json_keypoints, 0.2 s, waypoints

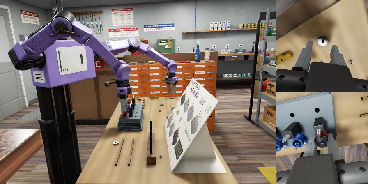R 437 52 130, 0 0 -100, 50 -86 0, 26. L 418 687 69, 0 0 -100, 99 -17 0, 43. Base. Camera 1084 -742 474, -55 80 -25, 83 56 -5
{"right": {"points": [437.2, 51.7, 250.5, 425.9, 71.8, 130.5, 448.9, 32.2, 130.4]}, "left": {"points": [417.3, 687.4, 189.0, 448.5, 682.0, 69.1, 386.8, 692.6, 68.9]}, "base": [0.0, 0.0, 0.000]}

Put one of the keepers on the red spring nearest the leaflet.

{"right": {"points": [437.7, 52.1, 253.3, 428.5, 67.8, 133.3, 446.6, 36.8, 133.2]}, "left": {"points": [418.3, 687.7, 188.6, 449.4, 682.2, 68.7, 387.7, 692.8, 68.5]}}
